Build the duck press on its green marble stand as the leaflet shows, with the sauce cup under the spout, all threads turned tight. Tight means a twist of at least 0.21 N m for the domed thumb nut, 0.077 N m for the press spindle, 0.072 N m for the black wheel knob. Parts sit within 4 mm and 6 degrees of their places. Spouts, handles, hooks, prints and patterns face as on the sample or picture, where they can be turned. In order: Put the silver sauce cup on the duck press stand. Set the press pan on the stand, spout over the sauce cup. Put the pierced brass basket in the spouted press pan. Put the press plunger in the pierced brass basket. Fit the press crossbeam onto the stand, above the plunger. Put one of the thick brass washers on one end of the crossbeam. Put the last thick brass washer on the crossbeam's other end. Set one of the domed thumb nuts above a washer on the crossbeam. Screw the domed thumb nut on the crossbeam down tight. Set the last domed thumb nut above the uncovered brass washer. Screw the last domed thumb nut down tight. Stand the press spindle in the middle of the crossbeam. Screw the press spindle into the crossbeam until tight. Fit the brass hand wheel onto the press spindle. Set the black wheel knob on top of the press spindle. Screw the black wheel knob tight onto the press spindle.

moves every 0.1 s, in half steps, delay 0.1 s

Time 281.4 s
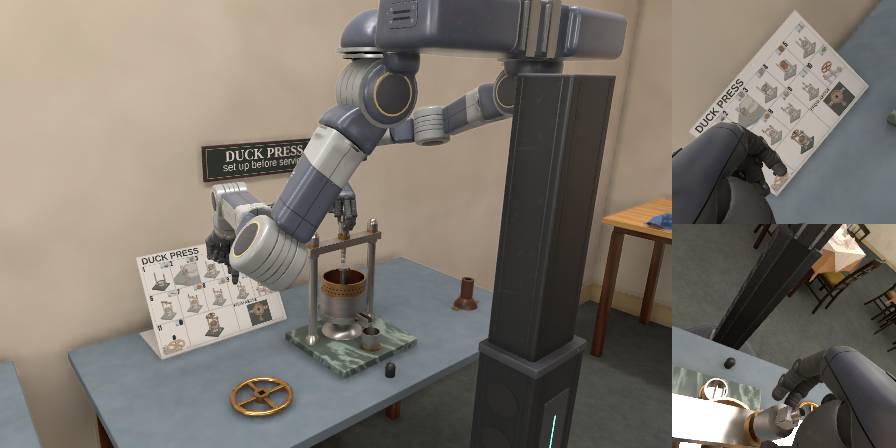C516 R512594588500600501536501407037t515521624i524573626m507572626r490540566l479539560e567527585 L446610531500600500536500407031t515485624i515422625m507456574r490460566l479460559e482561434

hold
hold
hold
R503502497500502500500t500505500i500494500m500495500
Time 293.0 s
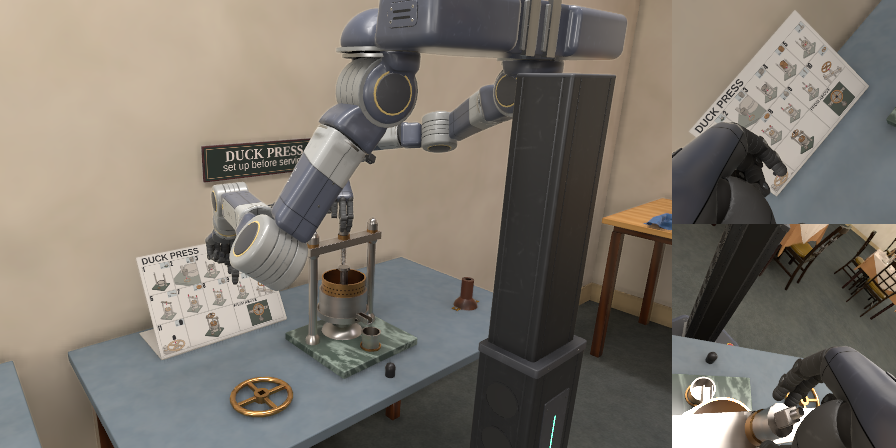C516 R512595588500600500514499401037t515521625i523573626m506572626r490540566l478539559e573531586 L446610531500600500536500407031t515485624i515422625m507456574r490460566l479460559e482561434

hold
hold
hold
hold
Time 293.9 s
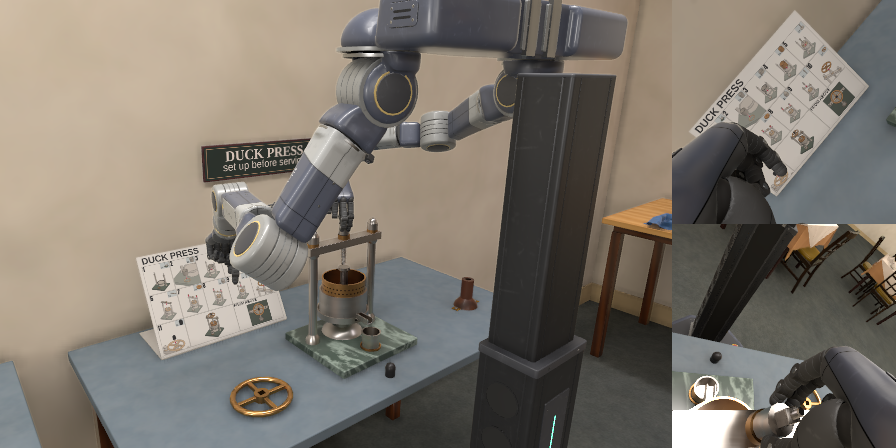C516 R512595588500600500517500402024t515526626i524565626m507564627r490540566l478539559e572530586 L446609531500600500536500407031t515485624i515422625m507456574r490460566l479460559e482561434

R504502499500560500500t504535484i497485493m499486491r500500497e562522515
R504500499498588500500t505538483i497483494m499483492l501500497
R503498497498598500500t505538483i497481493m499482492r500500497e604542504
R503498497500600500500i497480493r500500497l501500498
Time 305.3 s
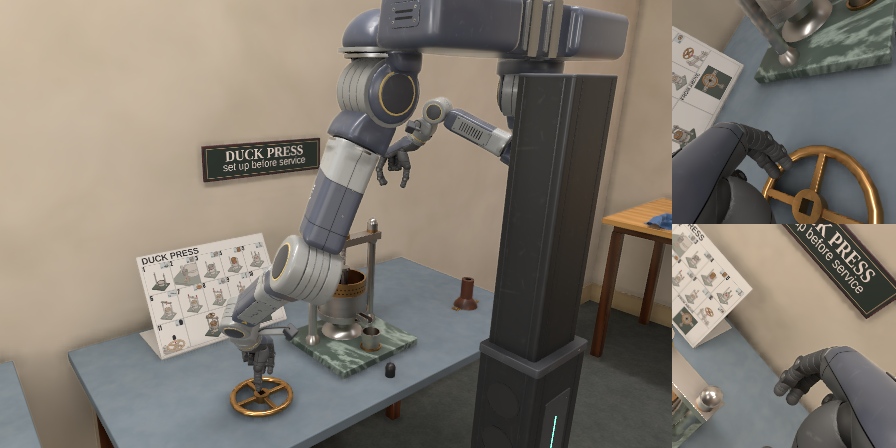C516 R547570613500600500417500556047t515516624i524578625m506578625r491541566l478540559e635550572 L465666512500600500489500401053t515487625i524419626m506419626r490460566l478461559e495569437

L498528500502498500500
L500536500
L502538500
L501532498
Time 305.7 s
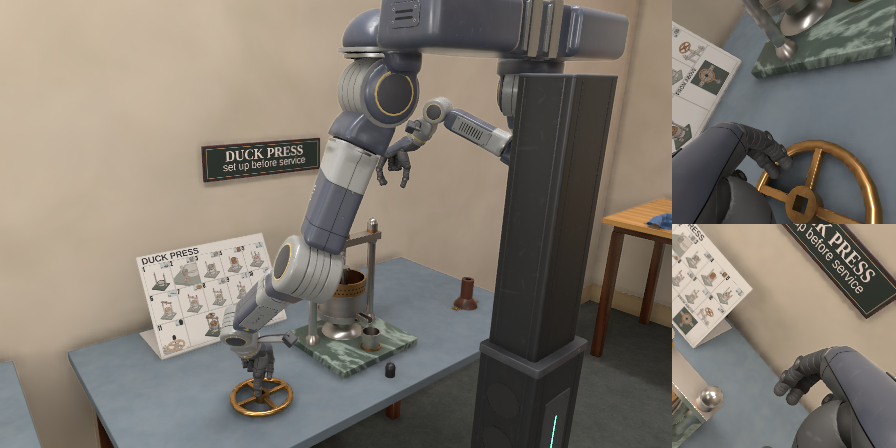C516 R547570613500600500417500556047t515516624i524578625m506578625r491541566l478540559e635550572 L464672513501600500490500400053t515487625i524419626m506419626r490460566l478461559e495571442

L501522498
L501510498
hold
hold
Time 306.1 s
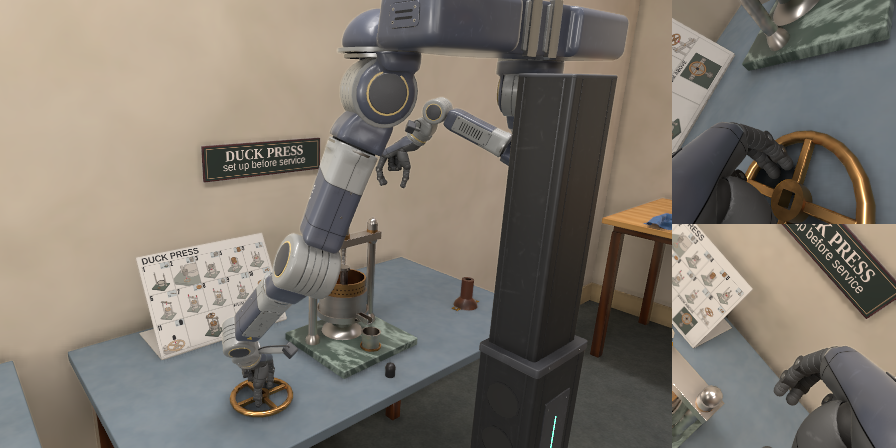C516 R547570613500600500417500556047t515516624i524578625m506578625r491541566l478540559e635550572 L464677513501600500490500400053t515487625i524419626m506419626r490460566l478461559e495572447

L502500500t500495500i500504500m500505500
Lt500494500i500505500
Li500505500m500506500
L500500498t500495500i500506500m500506500
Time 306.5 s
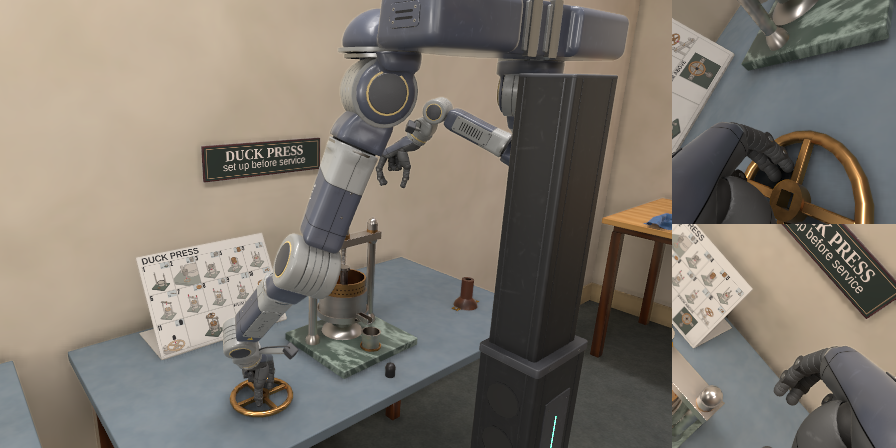C516 R547570613500600500417500556047t515516624i524578625m506578625r491541566l478540559e635550572 L464677513500600500490500400045t515483625i524423626m506423626r490460566l478461559e495572447

Lt500496500i500506500m500506500
Lt500496500i500506500m500506500
Lt500501500i500506500m500506500
Li500501500m500506500
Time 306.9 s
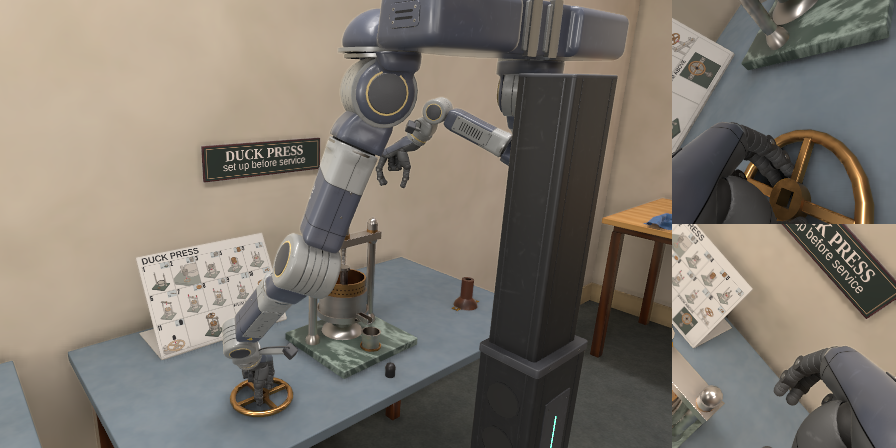C516 R547570613500600500417500556047t515516624i524578625m506578625r491541566l478540559e635550572 L464677513500600500490500400035t515480625i524429626m506430626r490460566l478461559e495572447

Lt500491498i499504499m500504498
Lt502472493i498511497m500509496r500500498l501500498
Lt503463488i498516495m500512494r500500497
Lt503467489i498516495m499513494l501500497
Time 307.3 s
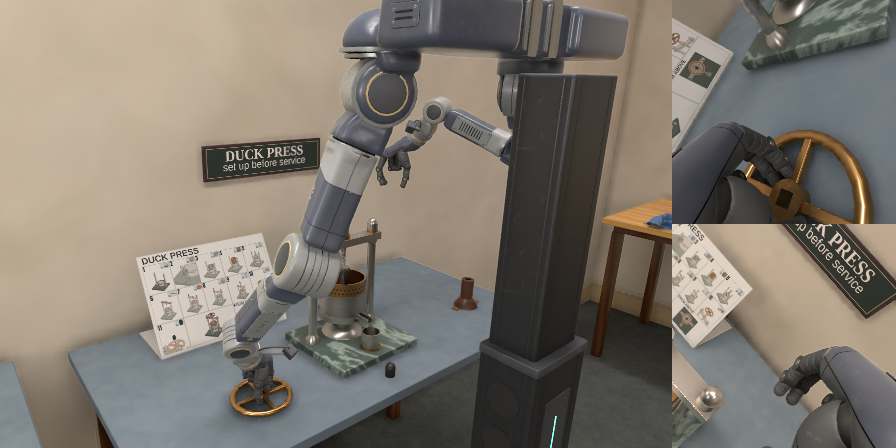C516 R547570613500600500417500556047t515516624i524578625m506578625r491541566l478540559e635550572 L464678513500600500490500400030t515477624i523432625m506433625r490460565l479461558e495572447

Li498518495m499516494r500500497
Lt504469489r500500497l501500498
Li499517495l500500498
Lr500500497l500500498
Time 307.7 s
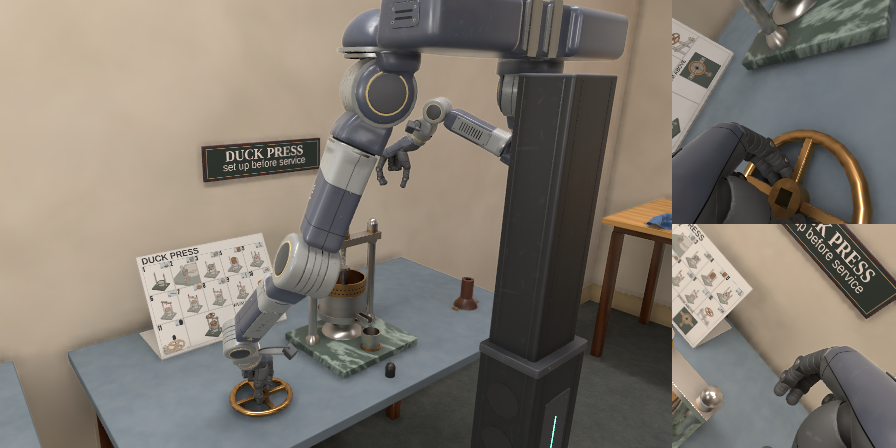C516 R547570613500600500417500556047t515516624i524578625m506578625r491541566l478540559e635550572 L464678513500600500490500400028t515476624i522433625m507433625r490460561l479461555e495572448

hold
Lr500499497l500499498
hold
L501494498
L500476500r500499499l500499498e498496476
L500454502t505466487i499517494m498517492e497492457
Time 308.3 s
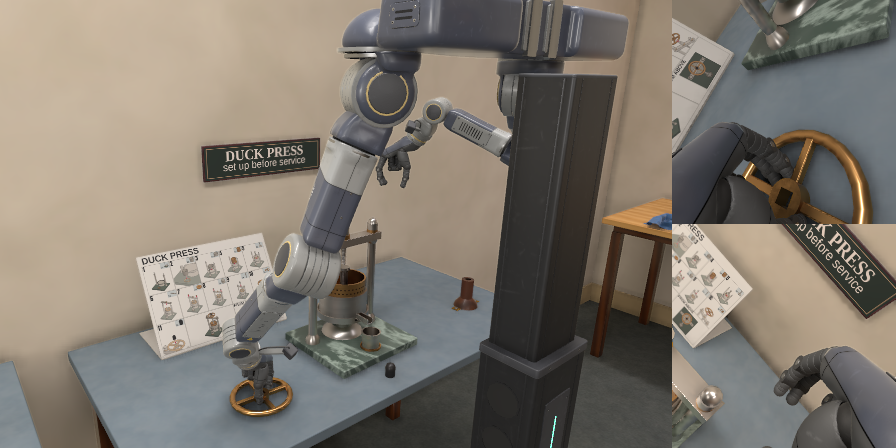C516 R547570613500600500417500556047t515516624i524578625m506578625r491541566l478540559e635550572 L464677513500600500490500400028t515476624i523433625m507433625r490459558l479460553e495572447

L505428505t505462484i498519493m498519491r499499499e498486443
L513408511t505466487i499517494m499517492r499499499l500499499e492478438
L519398518t505462485i499519494m499519492e485472442
L524394523500500500500t505458481i499521492m499521490r500499499e480472454
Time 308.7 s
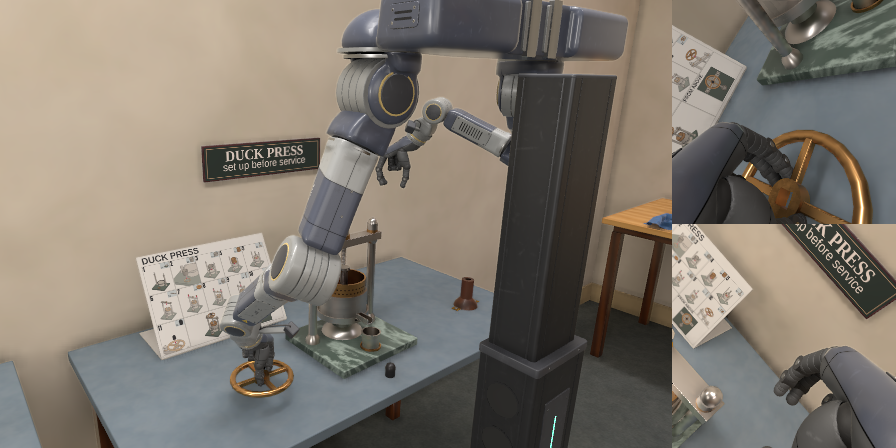C516 R547570613500600500417500556047t515516624i524578625m506578625r491541566l478540559e635550572 L465663514500600500490500400028t515476624i522433625m506433625r490458556l478459551e494569435

L525394525t506456480i498522492m498522490
L523394527i497522492
L525394527
L525394525t506456479
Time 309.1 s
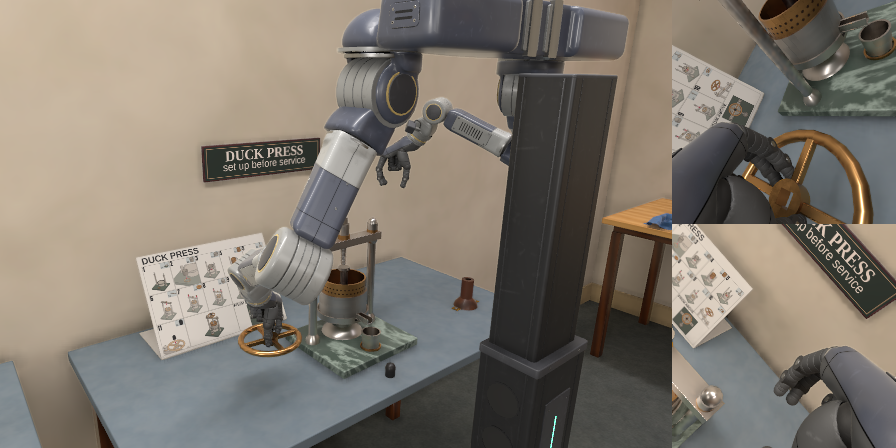C516 R547570613500600500417500556047t515516624i524578625m506578625r491541566l478540559e635550572 L470640520500600500490500401028t515476624i524434625m506433625r490457556l478458550e491563426

L525394525
L525394527
L525394525
L525396525502498500500
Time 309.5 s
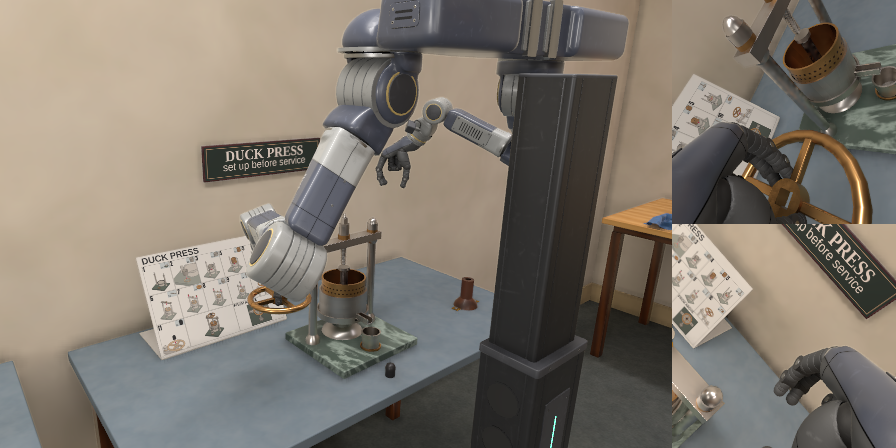C516 R547570613500600500417500556047t515516624i524578625m506578625r491541566l478540559e635550572 L475617525500600500490500401027t515475624i522433625m506433625r490457556l478458550e488561425

L526398530
L530402536
L537412548
L543426561
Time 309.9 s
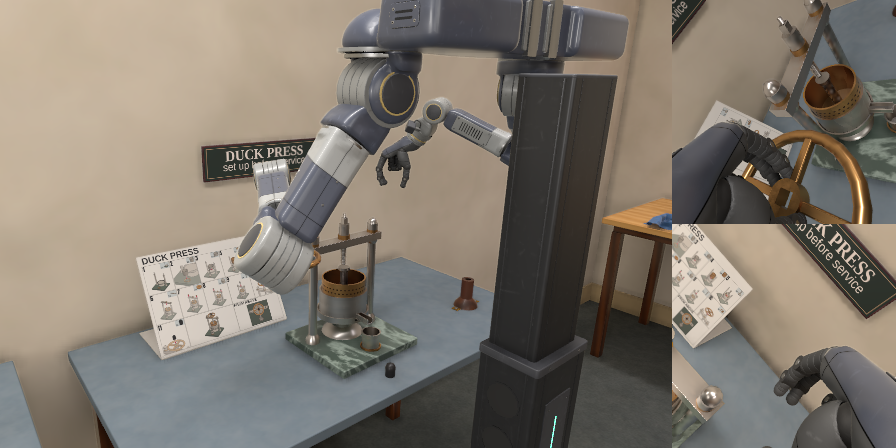C516 R547570613500600500417500556047t515516624i524578625m506578625r491541566l478540559e635550572 L481595533500600501491501400027t515475624i522433625m506433625r490457556l478458550e483561431

L548442572
L550458582e455482605
L553468587e462476611
L554472589e475474612
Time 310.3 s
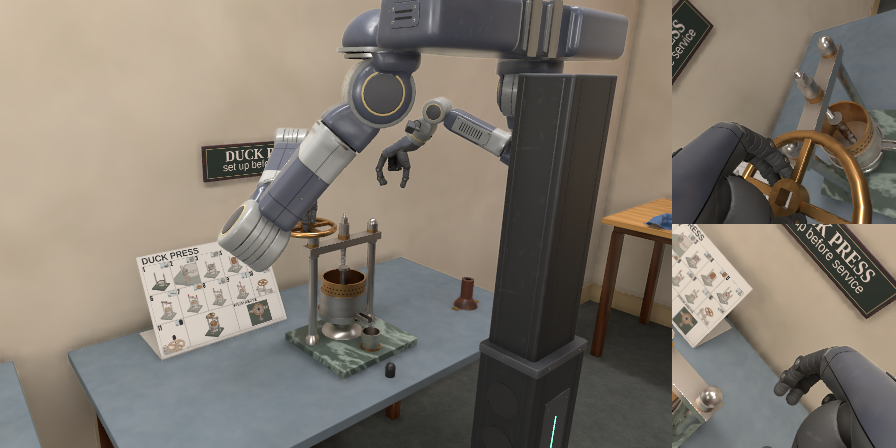C516 R547570613500600500417500556047t515516624i524578625m506578625r491541566l478540559e635550572 L490582549500600500491500400027t515475624i522433625m506433625r490457556l478458550e472559452

L556476589e487470611
L556476589502498500500e495466609
L556476589e505464606
L551482588e515464599
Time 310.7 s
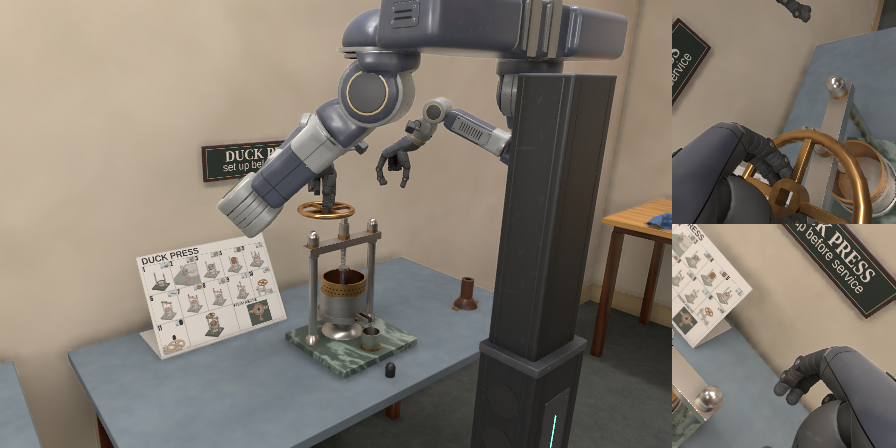C516 R547570613500600500417500556047t515516624i524578625m506578625r491541566l478540559e635550572 L502577570500600500492500400027t515475624i522433625m506433625r490457556l478458550e468552476

L544496575e522474577
L533510556t505457480e522486552
L515522527e516498523
L503528505e508508500
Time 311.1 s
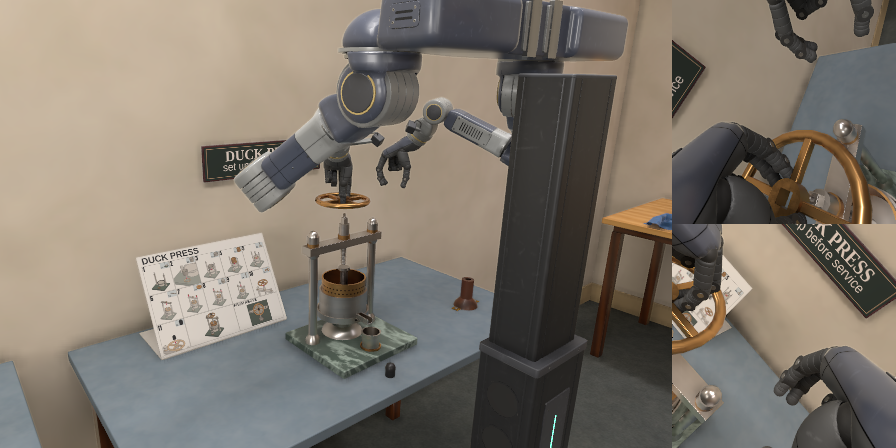C516 R547570613500600500417500556047t515516624i524578625m506578625r491541566l478540559e635551572 L511576587500600500492500400027t515475624i522433625m506433625r490457556l478458550e472546494

L499518494
hold
hold
L500498498
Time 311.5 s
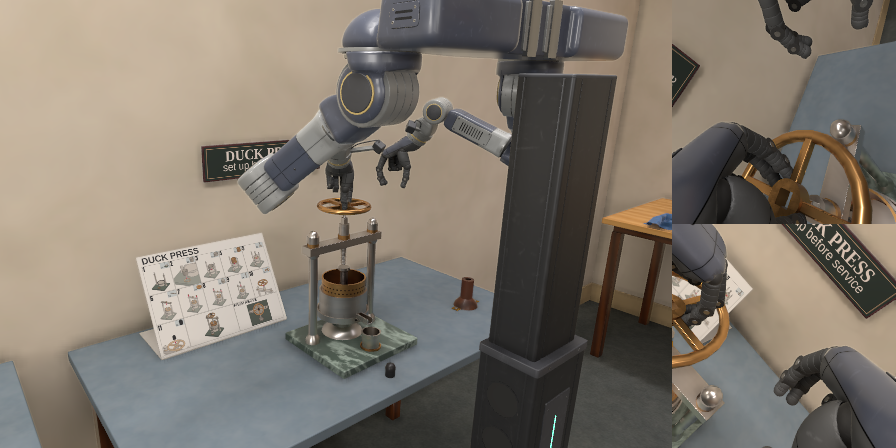C516 R547570613500600500417500556047t515516624i524578625m506578625r491541566l478540559e635550572 L512580588500600501492501400027t515475624i522433625m506433625r490457556l478458550e473547494

hold
L501502498500498498500
L501506496500494498500
L501508496500492498500
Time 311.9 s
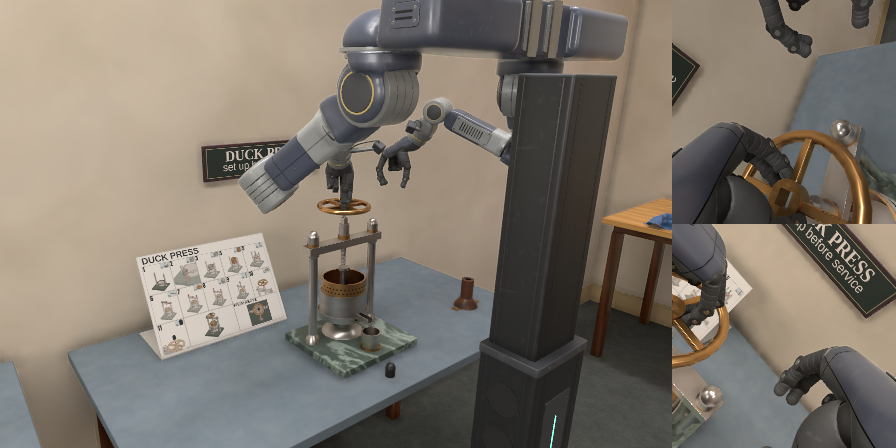C516 R547570613500600500417500556047t515516624i524578625m506578625r491541566l478540559e635550572 L512580588501600500492500400027t515475624i522433625m506433625r490457556l478458550e474548494

L501508496
L501508496
L499508496
L499508496500498500500
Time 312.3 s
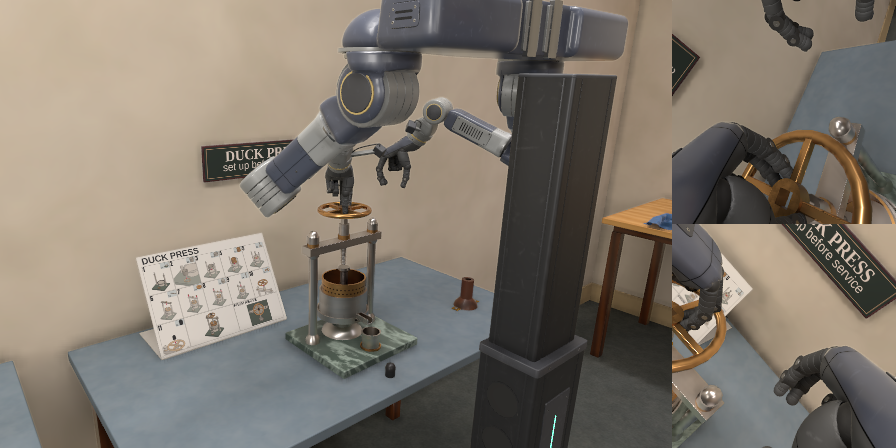C516 R547570613500600500417500556047t515516624i524578625m506578625r491541566l478540559e635550572 L512583588502600500496500400027t515475624i522433625m506433625r490457556l478458550e475549493

L499508496
L501508496
L501508496
L499508496500498500500
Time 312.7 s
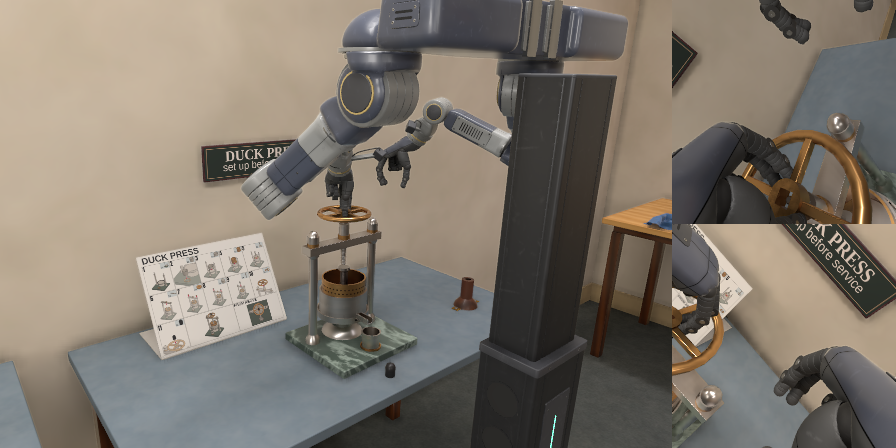C516 R547570613500600500417500556047t515516624i524578625m506578625r491541566l478540559e635550572 L512585588502600500497500400027t515475624i522433625m506433625r490457556l478458550e475550493

L499508496
L500508498t504457480i499522492
L500508498
L501508496500498500500
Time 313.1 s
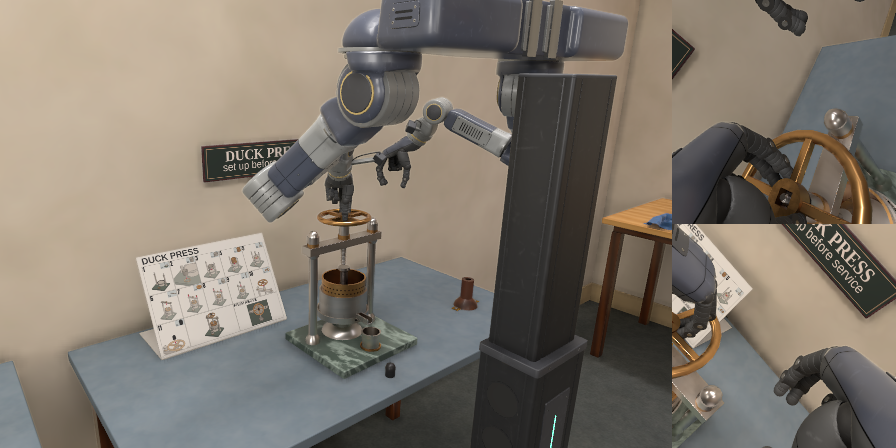C516 R547570613500600500417500556047t515516624i524578625m506578625r491541566l478540559e635550572 L512588588502600500498500400027t515475624i522433625m506433625r490457556l478458550e476551492

L499508496
L499506496
L499502496
hold
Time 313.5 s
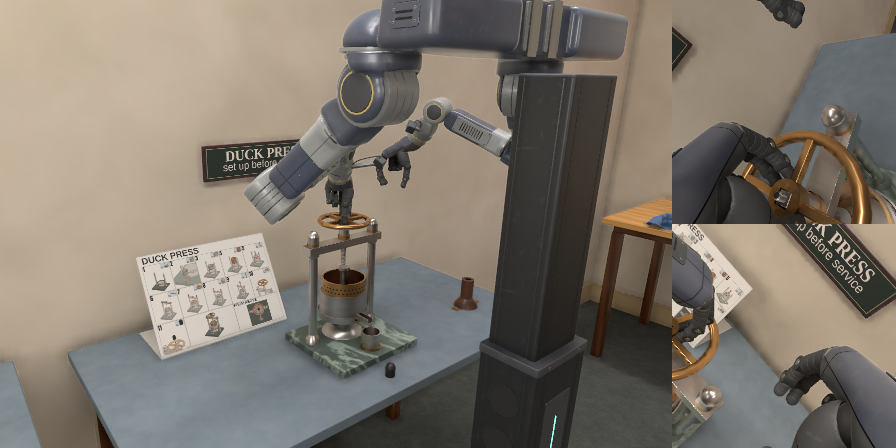C516 R547570613500600500417500556047t515516624i524578625m506578625r491541566l478540559e635550572 L512590588502600500499500400027t514475624i523433625m506433625r490457556l478458550e476552492

hold
Lt502477493i500511497m500512496
Lt499500500i500501500m500501500
L499498496t500501500i500498500m500499500
L499496496t500502500i500497500m499497500
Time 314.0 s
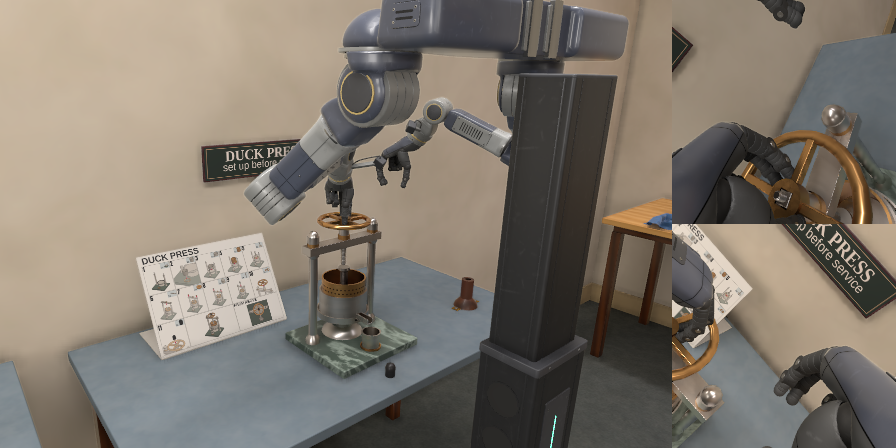C516 R547570613500600500417500556047t515516624i524578625m506578625r491541566l478540559e635550572 L512590588502600500499500400029t513477624i523433625m507433626r490457556l478458550e477552492

Lt500502500i500496500m499496500
L500494498t500507500i500492500m499492500r500501502l500501501
L500486498t501511499i500485499m500485499r500502506l501502505
L501478496t501508500i500490500m500490500r500502506l500502504
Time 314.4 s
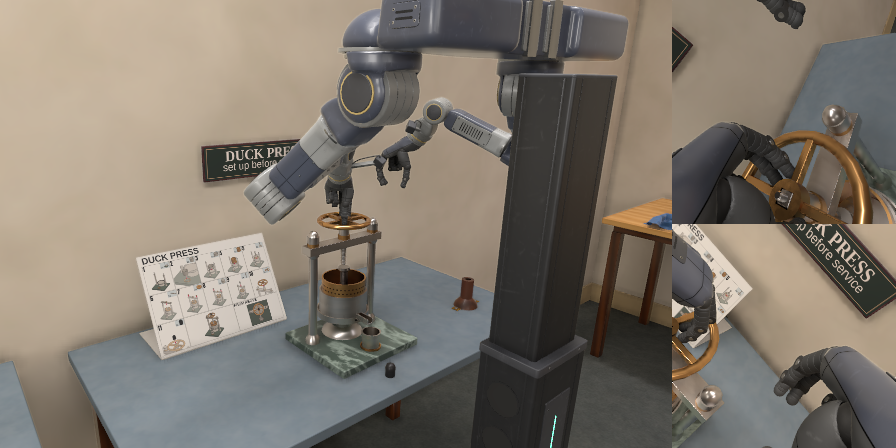C516 R547570613500600500417500556047t515516624i524578625m506578625r491541566l478540559e635550572 L512590588502600500499500400038t513481624i523427626m506427626r490458556l478458550e476552492

L501468496t501504500i501496500m501496500r500501503l501502506
L501458496r500500504e488480511
L501458496t501499500r500500504l501501504e489480513
L499468496e492486510
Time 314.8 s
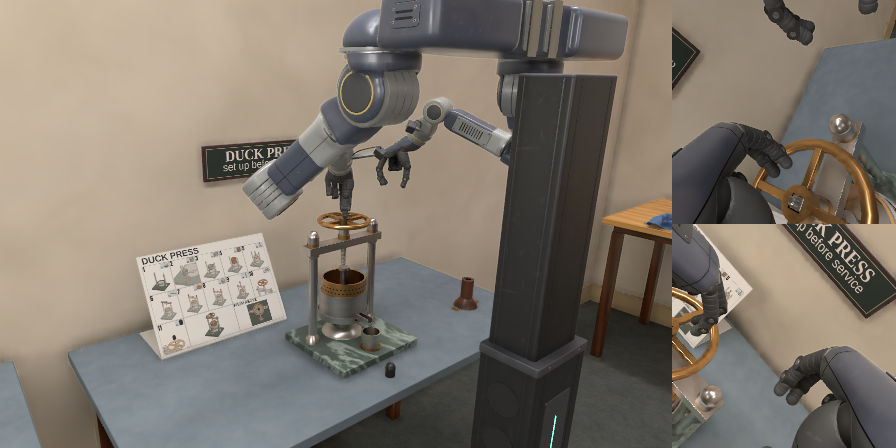C516 R547570613500600500417500556047t515516624i524578625m506578625r491541566l478540559e635550572 L512583588502600500499500400055t515489624i524418625m506418625r490460562l479461557e475549494

L501482498r500500502e498492507
L500492498e500496502
Le500498500
L499500496
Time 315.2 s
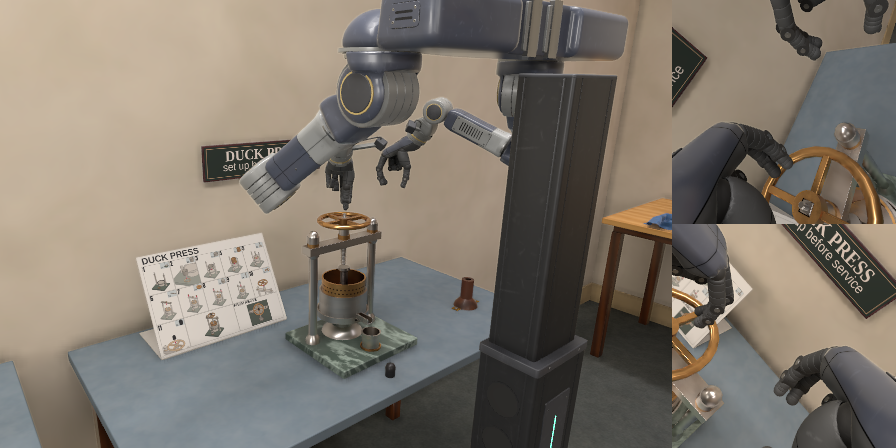C516 R547570613500600500417500556047t515516624i524578625m506578625r491541566l478540559e635550572 L512579588502600500499500400054t515488624i524418625m506419625r490460565l479461559e474547495

hold
hold
L499500496
hold
L499498494
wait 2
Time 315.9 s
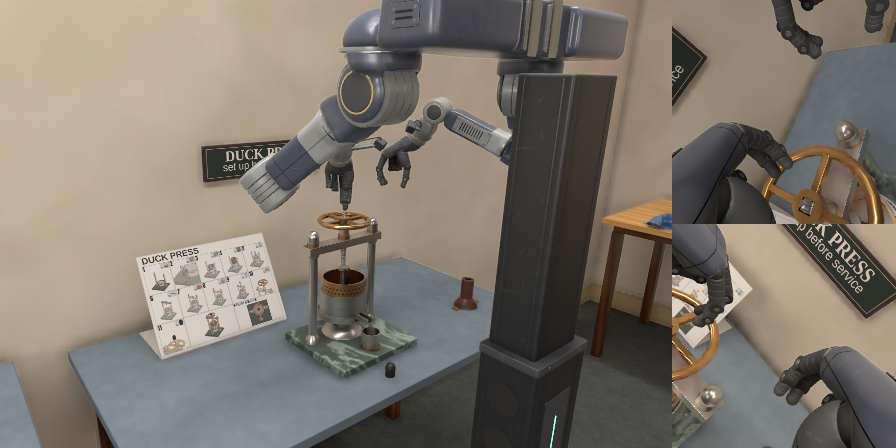C516 R547570613500600500417500556047t515516624i524578625m506578625r491541566l478540559e635550572 L512579588502600500499500400054t515488624i524418625m506419625r490460566l479461559e474547495

hold
Ri499501500m500499500
Rt500494501i498508501m499489495
Rt500483501i495518501m498474480
Rt501476499i495521500m499469460
Rt501478497i494519497m501480461
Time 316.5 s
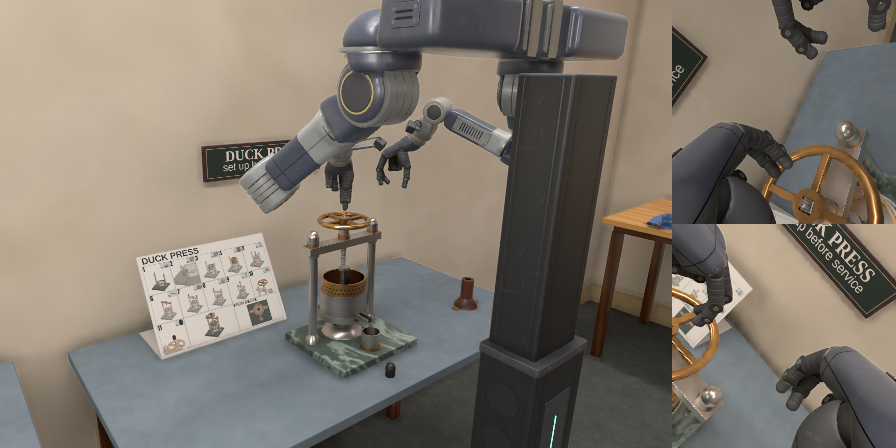C516 R547570613500600500417500556051t514509625i522587627m505564618r491541566l478540559e635550572 L512579588502600500499500400054t515488624i524418625m506419625r490460566l479461559e474547495

Ri495510497m501493472
Rt500494499i497504498
Rm500499494
hold
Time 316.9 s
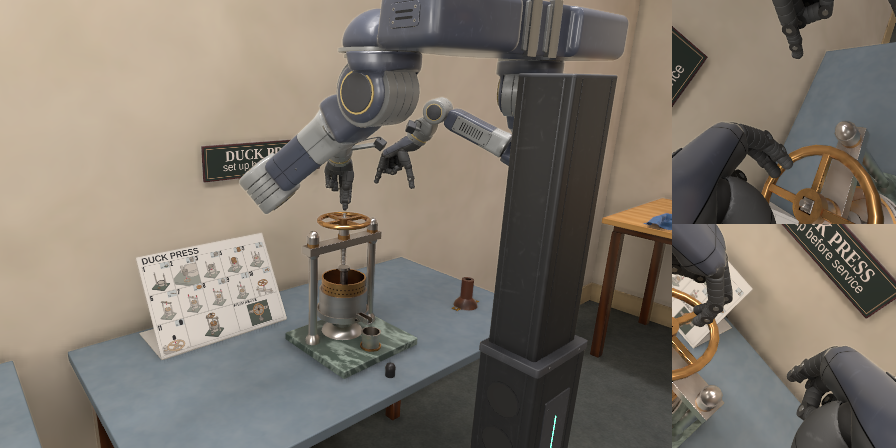C516 R547570613500600500417500556070t515489623i516603625m506544578r491541566l478540559e635550572 L512579588502600500499500400054t515488624i524418625m506419625r490460566l479461559e474547495

hold
R503510481500490500500t500513501i500493500 L487486497502498500500
R507526461500480500500t500517501i500489500 L471474491502494500500
R509542440500470500500 L448474468500490502500
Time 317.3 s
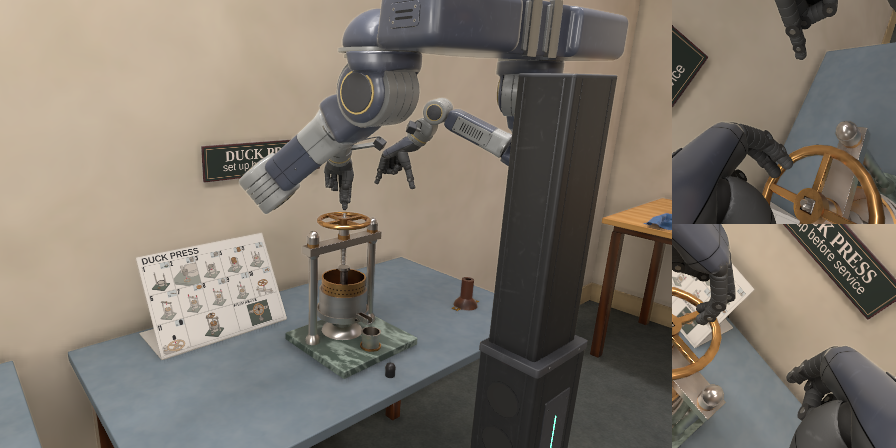C516 R547571612500600500416500554066t515490624i515601625m506543574r491541566l478540559e636551571 L511578588502600500499500400054t515488624i524418625m506419625r490460566l479461559e473547494

R512552425500462500500t500512500i500489500 L432482443500488502500e472508447
R514560416500456500500t500514500i500487500e524526442 L422488429500488500500e471514429
R513562412502454500500i500488500e526520442 L420492423500488500500e478516423
R514564412500454500500t500506500i500496500e523514445 L420492423498486500500
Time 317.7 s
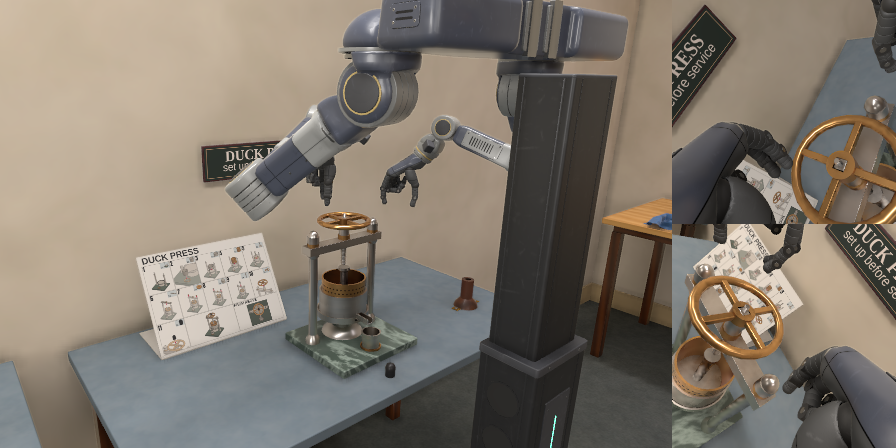C516 R550580599500600500406500533043t515507624i515587626m506543574r491541566l478540559e641558559 L499574580501600501507501400054t515488624i524418625m506419625r490460566l479461559e468549483

R515566414500452500500t501517498i501485498m501500497r500500498l501500498 L420492423498486500500
R510568417500452500500t500498500i500499500m501500500r499500500l501499500 L419492426498488500500
R506572420500454500500t501512498i501485497m500500499r500500499l500500499 L419494426498486500500
R499576424500456498500t499494501i499505501m500500502r500500501l500500501 L419492426500486502500e502508427
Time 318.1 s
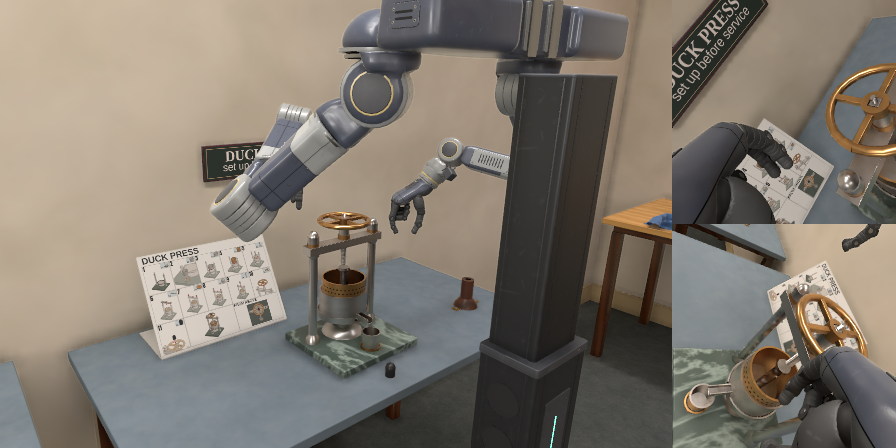C516 R553597578499600500400500493019t516523624i516571625m506543573r490541565l479539558e646560548 L479572561501600500518500402054t515488624i524418625m506419625r490460566l479461559e467553465

R492580428500456500500l500500501e501492520 L419492426500486502500e505502431
R485584434500458500500m500500501e493488539 L418494428498486500500e509502438
R482586439500460500500t500497500 L421494432498486500500e511502446
R476586440498462500500 L428494438500488500500e509500454
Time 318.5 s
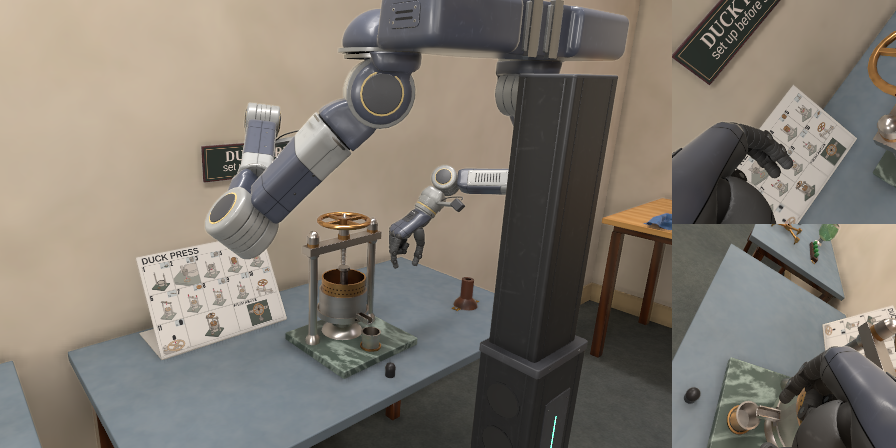C516 R551615562500600500408500460026t515518624i515575626m506543574r490540566l479539559e646559550 L461571544500600501529501404054t515488624i524418625m506419625r490460566l479461559e469555449

R477586442500462500500e450532505 L441494447500490500500e507498463
R477586442500462500500e443534496 L457496461498492500500
R477586442500462502500e439532495 L473498474
R478590448500466502500 L486498487500498502500
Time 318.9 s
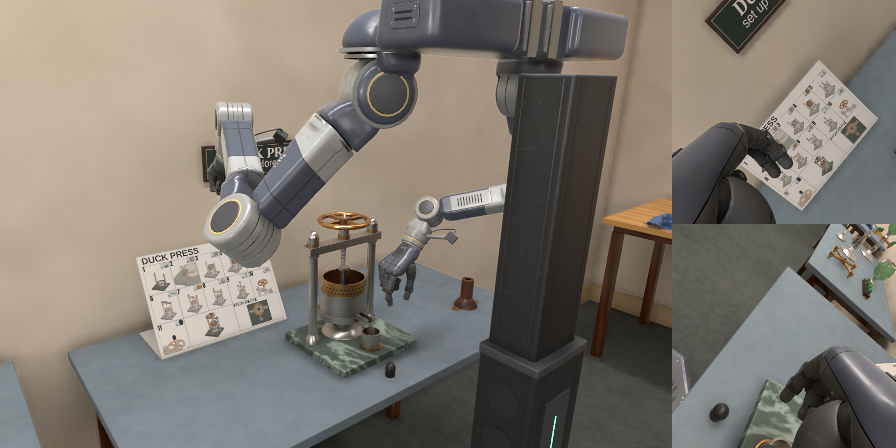C516 R547633551500600500422500437027t515517624i515576626m506543574r490541566l479539559e636565552 L449570533500600501536501407054t515488624i524418625m506419625r490460566l479461559e471555441

R483592457500472500500
R491586473500482500500
R497576486500490502500
R501556496
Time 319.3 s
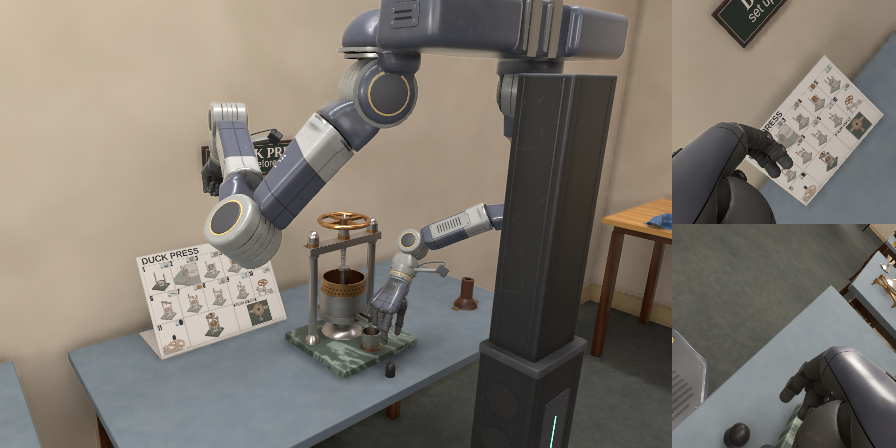C516 R542653540501600499439500421027t515517624i515576626m506543574r490541566l479539559e622571549 L446570531500600501537501407054t515488624i524418625m506419625r490460566l479461559e471555440

R503536497
R504516499
R502504500
hold
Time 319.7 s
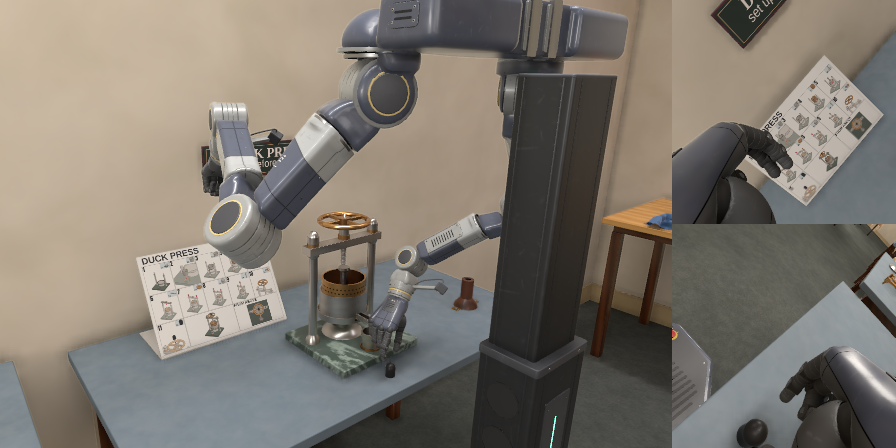C516 R542664539500600499441499419027t515517624i515576626m506543574r490541566l479539559e618573547 L446570531500600501537501407054t515488624i524418625m506419625r490460566l479461559e471555440

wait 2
R502498500
R502498501 L504498499
L506498500
R502498501
hold
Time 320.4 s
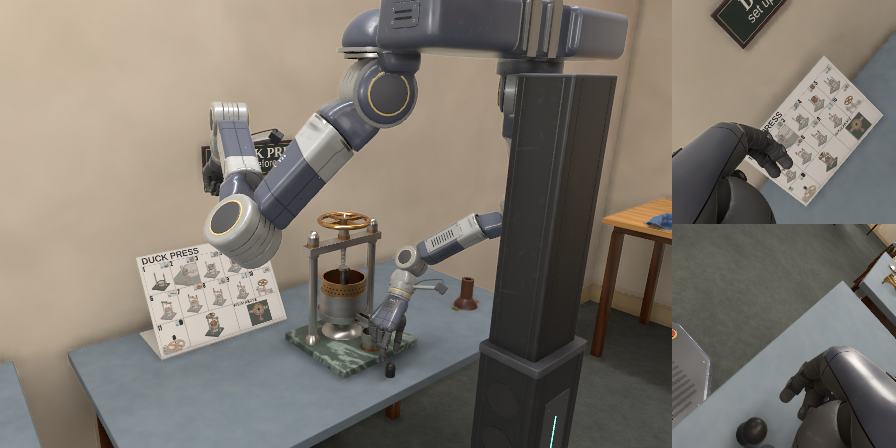C516 R542664539500600500441499419027t515517624i515576626m506543574r490541566l479539559e618573547 L446570531500600501537501407054t515488624i524418625m506419625r490460566l479461559e471555440

hold
hold
R503512497
R505528497502500500500
R503536497
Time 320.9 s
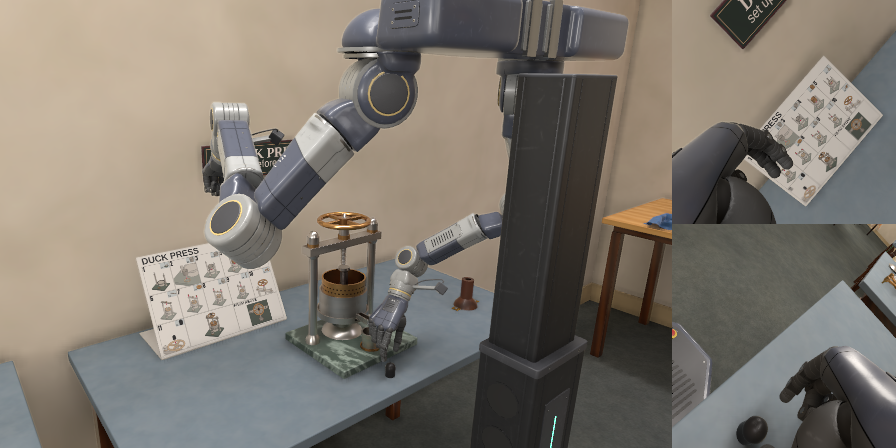C516 R542665540500600500441499419027t515517624i515576626m506543574r490541566l479539559e617573546 L446570531500600501537501407054t515488624i524418625m506419625r490460566l479461559e471555440

R504538499
R504530499
R502520500
R502510500
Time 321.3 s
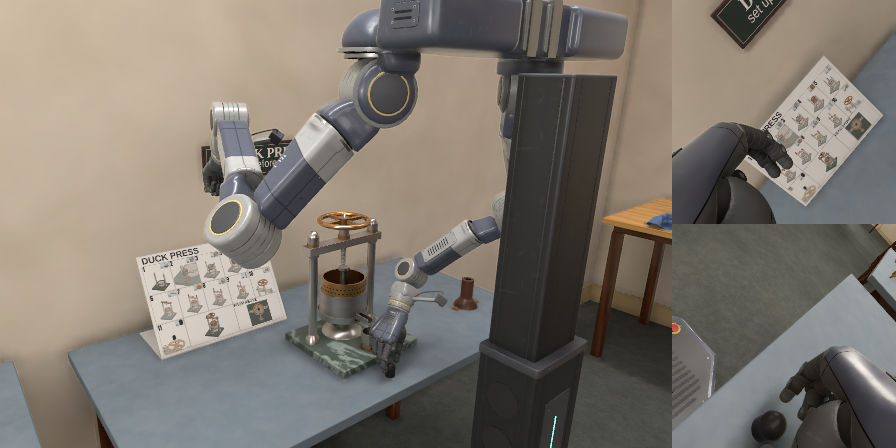C516 R543672539500600500441500419027t515517624i515576626m506543574r490541566l479539559e612574546 L446570531500600501537501407054t515488624i524418625m506419625r490460566l479461559e471555440

R502502500
hold
hold
R502500500t500505500i500495500
Rt500513500i500487500
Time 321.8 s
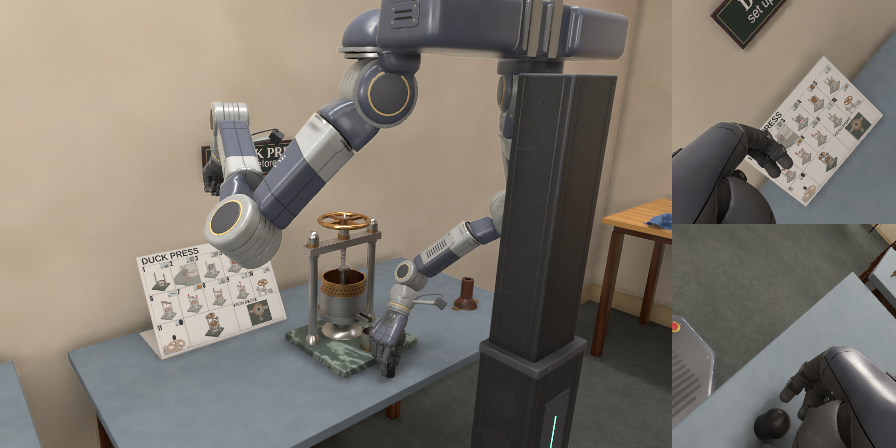C516 R543674539500600500441500419027t515517624i515576626m506543574r490541566l479539559e611574546 L446570531500600501537501407054t515488624i524418625m506419625r490460566l479461559e471555440

R502500500i500487500
Rt500511500i500493500
Rt500499500i500497499
Rt501507498i502488497m500500499r500500499l500500499
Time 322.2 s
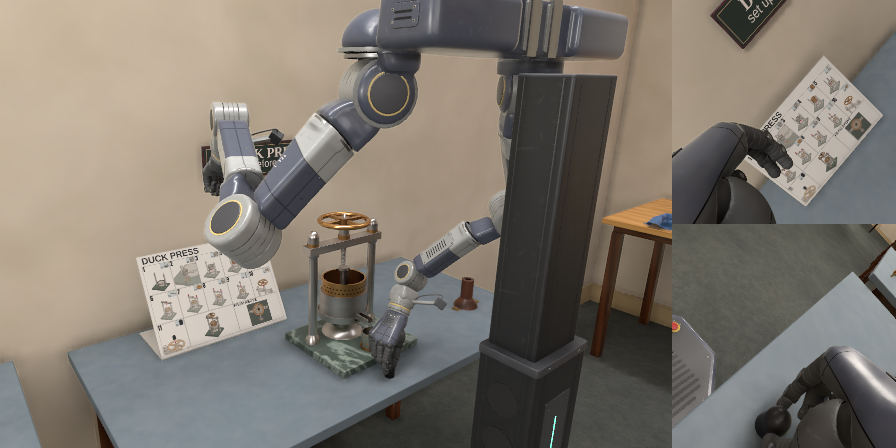C516 R543675539500600500441500419012t515527625i515566626m506543574r490541566l479539559e611574546 L446570531500600501537501407054t515488624i524418625m506419625r490460566l479461559e471555440

Rt501515495i503480493m500500497r500500497l500500497
Rt502523492i504477491l501500497
Ri504478492m500500497r500500497
Rt502524492i504478492m500500497r500500497l501501498
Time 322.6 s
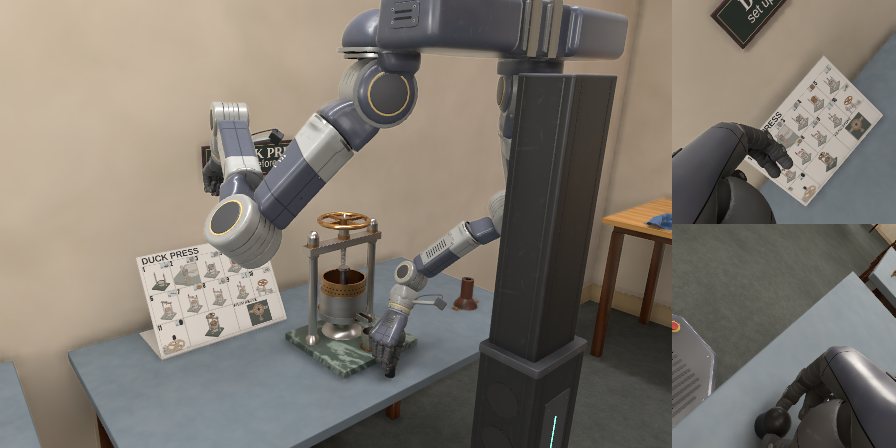C516 R543675539500600500441500419011t515527624i515563625m506543572r490540563l479539557e611574546 L446570531500600501537501407054t515488624i524418625m506419625r490460566l479461559e471555440

Rm500500497l501501498
Rm500500497r500500497l500500498
Rm500500497r500500497l500500498
R503500497
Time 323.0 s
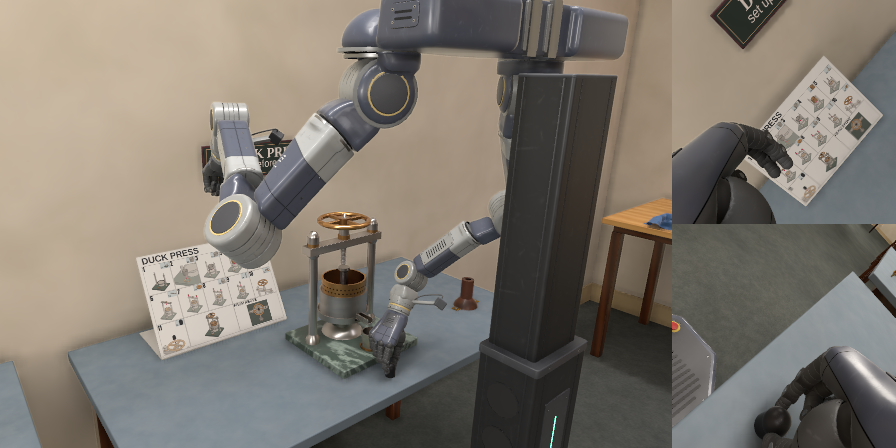C516 R543675539500600500441500419010t515528624i516563626m506544568r491540561l479540555e611574546 L446570531500600501537501407054t515488624i524418625m506419625r490460566l479461559e471555440

Rm500500497r499501497l500501498
hold
hold
R502478500t503523493m500501498r500501499l500501499
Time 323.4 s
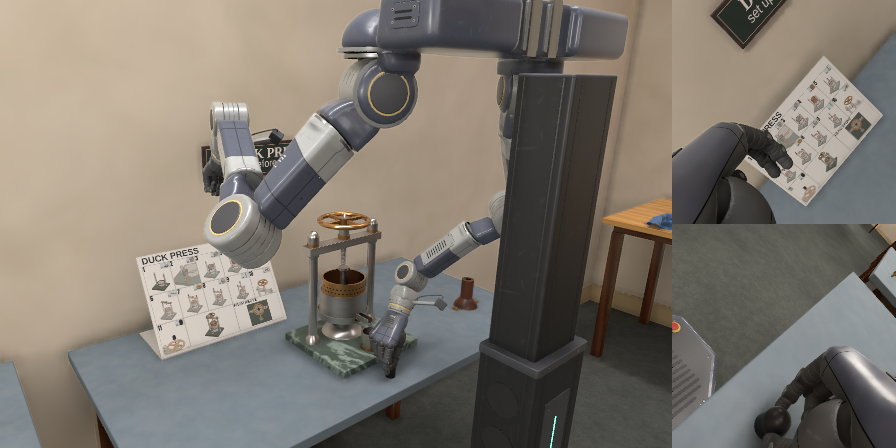C516 R543675539500600500441500419010t515528624i516563626m507544565r490541557l479541552e611574546 L446570531500600501537501407054t515488624i524418625m506419625r490460566l479461559e471555440

R502452500
R499428502e541492506
R498410507m500501499r500502499
R498400509500496498500
